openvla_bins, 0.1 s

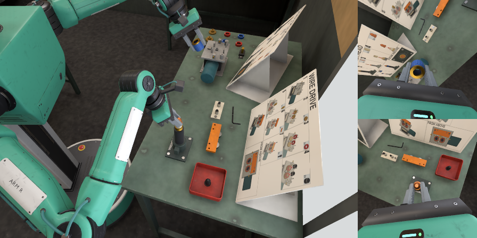R -6 5 746, 49 46 74, 20 77 -61, 17. L 74 -286 877, 53 58 62, -85 38 37, 35. Camera 762, -2 -62 -78

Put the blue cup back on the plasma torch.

128 128 128 128 128 128 0 128 128 128 128 128 128 58
